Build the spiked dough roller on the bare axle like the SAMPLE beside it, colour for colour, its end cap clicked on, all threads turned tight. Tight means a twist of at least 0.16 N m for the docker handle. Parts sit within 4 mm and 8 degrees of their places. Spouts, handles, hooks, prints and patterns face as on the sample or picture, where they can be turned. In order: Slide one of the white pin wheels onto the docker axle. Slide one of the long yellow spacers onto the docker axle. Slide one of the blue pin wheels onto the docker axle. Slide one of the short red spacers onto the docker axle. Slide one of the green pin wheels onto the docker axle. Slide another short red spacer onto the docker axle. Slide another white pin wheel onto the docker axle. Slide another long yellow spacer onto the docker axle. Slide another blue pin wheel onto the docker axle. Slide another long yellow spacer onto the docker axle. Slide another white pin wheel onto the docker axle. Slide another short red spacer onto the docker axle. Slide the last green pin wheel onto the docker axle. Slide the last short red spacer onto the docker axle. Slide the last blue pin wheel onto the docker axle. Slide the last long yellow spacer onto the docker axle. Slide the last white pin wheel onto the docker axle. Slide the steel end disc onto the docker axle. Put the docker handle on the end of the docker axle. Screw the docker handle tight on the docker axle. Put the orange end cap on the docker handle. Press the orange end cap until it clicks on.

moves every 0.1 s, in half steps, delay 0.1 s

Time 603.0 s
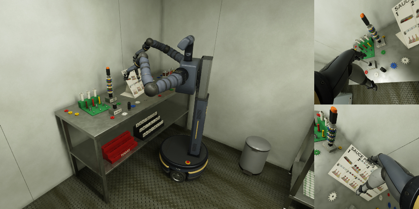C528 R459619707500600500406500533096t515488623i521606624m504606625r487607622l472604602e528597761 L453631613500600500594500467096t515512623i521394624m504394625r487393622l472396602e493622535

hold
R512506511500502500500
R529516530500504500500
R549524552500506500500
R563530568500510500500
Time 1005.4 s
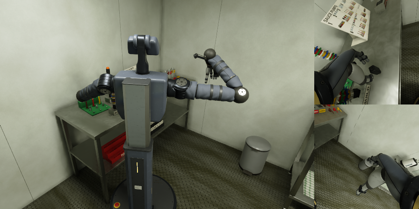C528 R596612564500600500559500581096t515488623i521606624m504606625r487607622l472604602e619607488 L442682615500600499500499400042t516480624i524423625m506424625r490460566l479461559e368647559

L499542498m500499500
L500522500
L500506500
L500500500
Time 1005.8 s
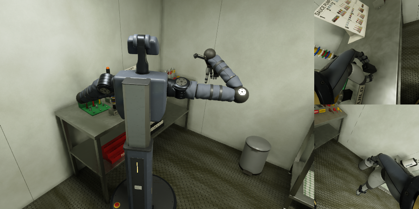C528 R596612564500600500559500581096t515488623i521606624m504606625r487607622l472604602e619607488 L442691615500600500501500400043t515481624i524424625m506424625r490460566l479461559e368649557

hold
Lt500497501i500504500m500504500
Lt500489501i500512500m500512500
Li500512500
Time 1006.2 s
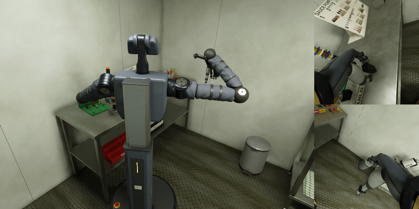C528 R596612564500600500559500581096t515488623i521606624m504606625r487607622l472604602e619607488 L442691615500600500501500400040t515481624i524426625m506425625r490460566l479461559e368649556

Li500505500
Lt501489497i499506498m500505498r500500499
Lt503474490i498513495m500511495r500500497l500500498
Lt505462482i497520493m499518492
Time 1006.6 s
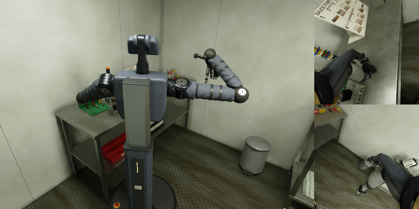C528 R596612564500600500559500581096t515488623i521606624m504606625r487607622l472604602e619607488 L442691615500600500501500400022t515472624i524435625m506434625r490460566l479461559e368649556

Lt505461481i497521492m499519491r500500497l500500497
Li497522492m499520491r500500497
Lm499519491l501500498
Lt504464483i498521492m499519492r500500497l501499498
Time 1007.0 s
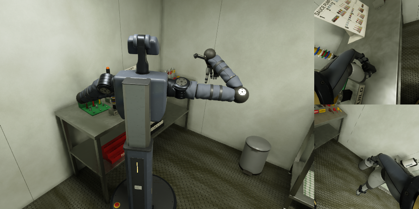C528 R596612564500600500559500581096t515488623i521606624m504606625r487607622l472604602e619607488 L442691615500600500501500400020t515469624i523435625m506435625r490460562l479460556e368649556

Lt504467485i498520493m499517493r500500497l500499498
Lt503469487i499519494m500516494l500500498
L500494500t502473489i498517495m500514494r500499497l500500498
L500474500t502474490i498516495m500513494l500499498
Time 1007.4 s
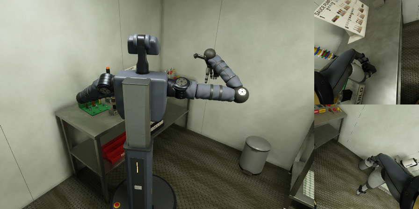C528 R596612564500600500559500581096t515488623i521606624m504606625r487607622l472604602e619607488 L442691615500600500501500400020t515470624i524435625m506435625r491460559l479460553e368649556

L500448498500498500500t502476491i498514495l500499498
L499422496500492500500t502478492i499513495m499511495r499499499
L500404492500486500500t502479493i499512496r499499499l500499499
L500398485500484500500t502478492
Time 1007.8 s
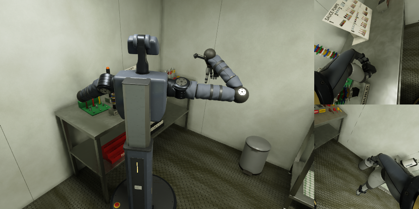C528 R596612564500600500559500581096t515488623i521606624m504606625r487607622l472604602e619607488 L442678614500600500506500400020t514471624i524436625m506435625r490459557l479459551e369647559

L499398481498482500500t503474490i498513496m500512495r500499499e519472548
L498400477498480500500t503472489i498514495m500513494r500499499e515448555
L497402472500480500500t503470488i497516495m500514494e507422555
L495410470500480502500e493388550
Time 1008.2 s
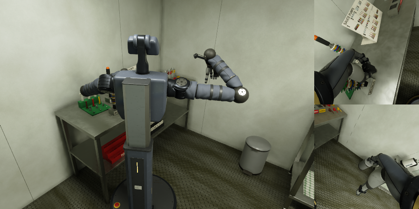C528 R596612564500600500559500581096t515488623i521606624m504606625r487607622l472604602e619607488 L441655610501600500519500402020t514471624i524436625m507435625r490458556l478458551e372640569

L491418471498480501500t504469488e485362535
L487420470498480500500t504470488e480358515
Re501502502 L484418465498478500500e485360500
L479416460498476500500t504473490i498514495m499513495e489366485
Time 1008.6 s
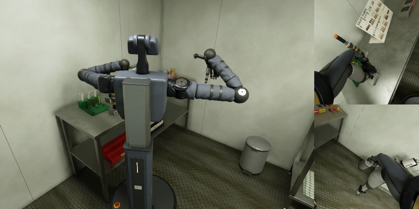C528 R596612564500600500559500581096t515488623i521606624m504606625r487607622l472604602e619607488 L439637603500600500534500406020t514471624i523436625m507435625r490457556l478458551e370612577

L474414456500474500500e488372468
L470412455500474500500t503474490m499512495e487382453
L464414454498474500500i499513495e483396438
L456420454498474500500t503474491e478410422
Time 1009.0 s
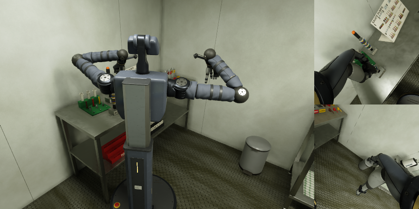C528 R596612564500600500559500581096t515488623i521606624m504606625r487607622l472604602e619607488 L433618593500600501551501414020t514471624i523436625m507435625r490457556l478458551e367584570

L449426458498476500500e471428410
L441436464498478500500t503473490e468450405
L434458475500482500500e465478409
L432486491500484500500e467504428
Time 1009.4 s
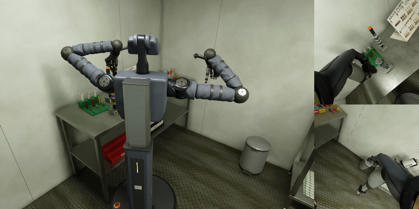C528 R596612564500600500559500581096t515488623i521606624m504606625r487607622l472604602e619607488 L421603585500600500566500424020t514471624i524436625m507435625r490457556l478458551e361569551

L440520516500482500500t504472489i498514495m499513494e472528464
L451550537500482502500e480540497
L469570550500484502500e490534516
L485572552500488500500e498522522
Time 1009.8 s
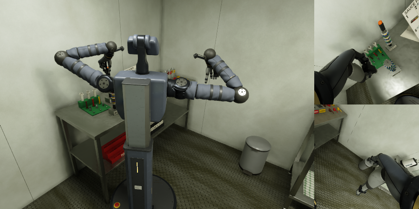C528 R596612564500600500559500581096t515488623i521606624m504606625r487607622l472604602e619607488 L409610589501600500575499434020t515471624i524436625m507435625r490457556l478458551e354574542

L494558540502492500500
L500536525502494500500
L501518513
L500510508502498500500
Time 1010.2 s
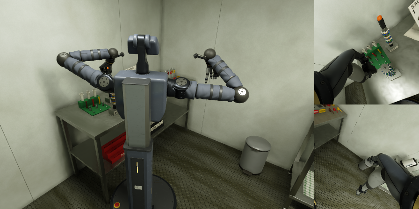C528 R596612564500600500559500581096t515488623i521606624m504606625r487607622l472604602e619607488 L407621597500600500579499438020t515471624i524436625m507435625r490457556l478458551e354577546

hold
hold
hold
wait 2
L513500516
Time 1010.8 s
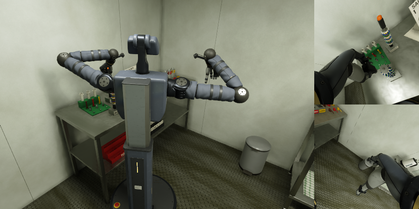C528 R596612564500600500559500581096t515488623i521606624m504606625r487607622l472604602e619607488 L407622598500600500579500439020t515471624i524436625m507435625r490457556l478458551e355577547

L526502529
L526506529
L519510523
L509512513
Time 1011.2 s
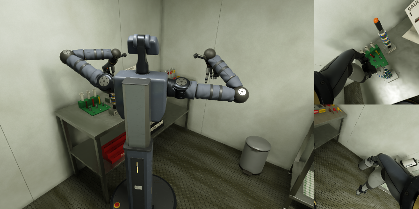C528 R596612564500600500559500581096t515488623i521606624m504606625r487607622l472604602e619607488 L411623602500600500579500439020t515471624i524436625m507435625r490457556l478458551e358574552

L501514502500500500500
L499516498
L500516498
hold
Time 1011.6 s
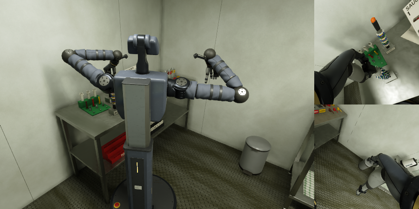C528 R596612564500600500559500581096t515488623i521606624m504606625r487607622l472604602e619607488 L413626604500600500579500439020t515471624i524436625m507435625r490457556l478458551e360574554

L500502500
Lt505472489
hold
hold
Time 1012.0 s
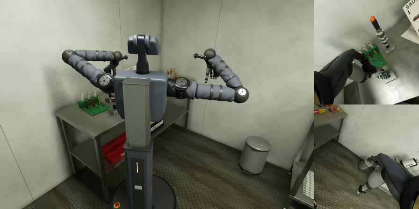C528 R596612564500600500559500581096t515488623i521606624m504606625r487607622l472604602e619607488 L413627604500600500579500439020t515471624i524436625m507435625r490457556l478458551e359574554

hold
L502500500500522500500t504474491i497513496m499512495
L500500500500550500500t504479493i498510497m499509496e469530461
L498500500500576500500t502483495i498509498m499508497
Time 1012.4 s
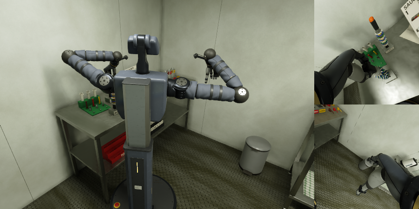C528 R596612564500600500559500581096t515488623i521606624m504606625r487607622l472604602e619607488 L413627604500600500575500433020t516471624i524436625m507436624r490457556l478458551e358576553

L498500500500596500500t501486496i499508498m499506498
L498500500500602500500t500487497i499507498m500505498
L498500500500602500500t500488497
L500500500500602500500t500489497m500504498
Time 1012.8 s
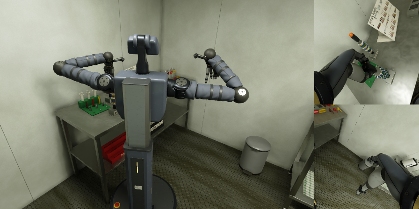C528 R596612564500600500559500581096t515488623i521606624m504606625r487607622l472604602e619607488 L413627604500600499517499401021t517472624i524435625m506436625r490457556l478458551e348592539

L500500500500602500500
L498500500502602499500t500488496
L498500500500600498500t500486496i499508498m500506498
L498500501500602500500t500483495i499509497
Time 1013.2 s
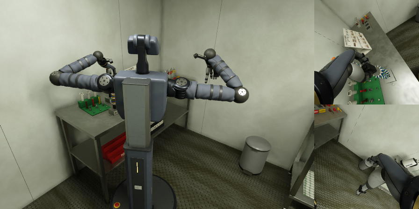C528 R596612564500600500559500581096t515488623i521606624m504606625r487607622l472604602e619607488 L413627604500600500443500418022t516472624i524435625m506436624r490457556l478458551e345604531

L500500502502606500500t500480494i499510497m500508497
L502500500502606500500
L500498500500606500500t501481494e525442564
L500498500500594500500
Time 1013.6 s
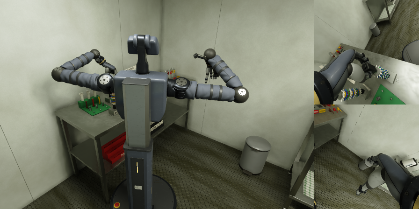C528 R596612564500600500559500581096t515488623i521606624m504606625r487607622l472604602e619607488 L412627604500600500402500482021t516471624i524435625m507435624r490457556l478458551e347597538

L500498500500574500500t501482495
L500498498500546500500
hold
Lt500484495i499509497m499507497
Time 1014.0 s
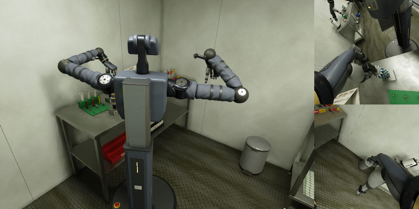C528 R596612564500600500559500581096t515488623i521606624m504606625r487607622l472604602e619607488 L412627604500600500407500537021t516471624i524435625m507436624r490457556l478458551e352589550

L500498500500500500500i499508498m499507498
Lt500485496m499506498
hold
Lt500486496
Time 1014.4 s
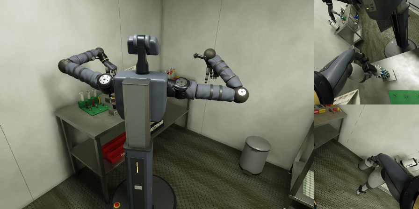C528 R596612564500600500559500581096t515488623i521606624m504606625r487607622l472604602e619607488 L412627604500600500408500539021t515471624i524435625m506435625r490457556l478458551e353589550

Lt500491498i499505499m500504499
L499500498t500498500i500501500m500501500
Lt500501500i500499500m500499500
L500500500t500502500i500498500m500498500
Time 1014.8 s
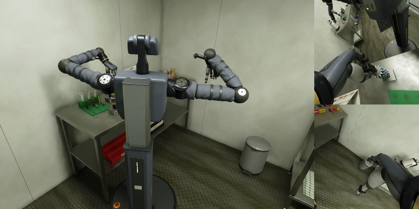C528 R596612564500600500559500581096t515488623i521606624m504606625r487607622l472604602e619607488 L412627604500600500408500539023t515473625i524435626m506435625r490457556l478458551e352589550

Lt500503500i500496500m500496500
Lt500505500i500495500m500494500r500500501l500500501
Lt500508500i500492500m500491500r500500503l500502504
Lm500494500r500501504l500501503
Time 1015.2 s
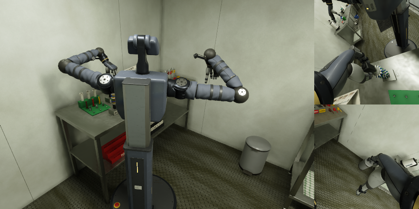C528 R596612564500600500559500581096t515488623i521606624m504606625r487607622l472604602e619607488 L412627604500600500408500539032t515477625i524430626m506429625r490457556l478458551e352589550

Lr500502507l501502505
Lr500501504l500500503
Lr500499504l500500503
Lr500500502l500500502
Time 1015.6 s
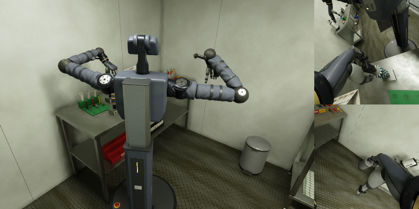C528 R596612564500600500559500581096t515488623i521606624m504606625r487607622l472604602e619607488 L412627604500600500408500539042t515482625i524425626m506425625r490459563l478460557e352589550

Lr500500502
hold
L500500500500494500500r500501501l501500501
L500500500500474500500r500501501
L500498500500448500500l500501501
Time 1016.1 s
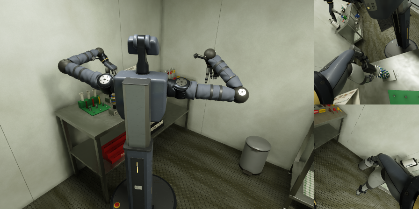C528 R596612564500600500559500581096t515488623i521606624m504606625r487607622l472604602e619607488 L412627604500600500406500534042t515482625i524425626m506425625r490459565l479460559e352589550

L499498498500424500500r500500501l500501501
L499500498502406500500
L499500498502400500500
L500498498500400500500
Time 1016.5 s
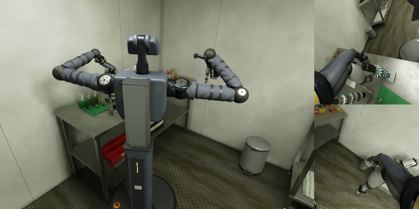C528 R596612564500600500559500581096t515488623i521606624m504606625r487607622l472604602e619607488 L412627604499600500404499474042t515482625i524425626m506425625r490460566l478461560e347597539

L502500500500398500500
L501500502500398498500
L502500500500398498500
L500500500500398500500
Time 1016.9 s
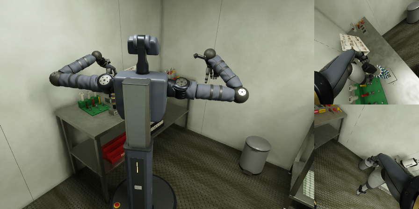C528 R596612564500600500559500581096t515488623i521606624m504606625r487607622l472604602e619607488 L412627604500600500449500414042t515482625i524425626m506425625r490460566l479461560e345604530

L500498500500398500500e513446538
L501498502500398500500
L500498502500398500500
L502502500498398500500
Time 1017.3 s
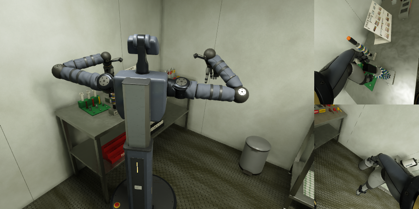C528 R596612564500600500559500581096t515488623i521606624m504606625r487607622l472604602e619607488 L412627604500600500524500403042t515482625i524425626m506425625r490460566l479461560e347594538

L501500502498398501500e560406581
L500500502498404501500
L500498500500420502500
L500500498500442500500
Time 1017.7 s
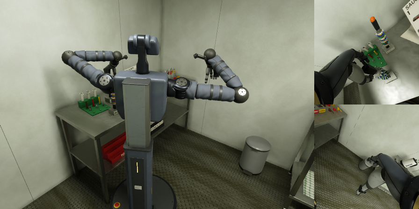C528 R596612564500600500559500581096t515488623i521606624m504606625r487607622l472604602e619607488 L412627604500600500583500444042t515482625i524425626m506425625r490460566l479461560e359576555

L498502500500470500500
hold
hold
hold
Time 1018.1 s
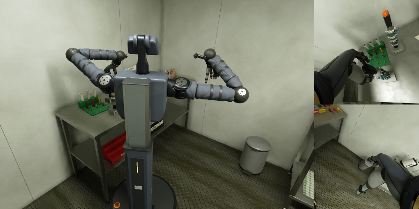C528 R596612564500600500559500581096t515488623i521606624m504606625r487607622l472604602e619607488 L412627604500600500592501462042t515482625i524425626m506425625r490460566l479461560e364573560

Lt500494500i500507500m500506500
Lt500493500
Lt501486497i499507498m500506498r500500498l500500499
Lt500496500i500504500m500504500r499500500l501500500
Lt500502500i500504500m500504500r499500500
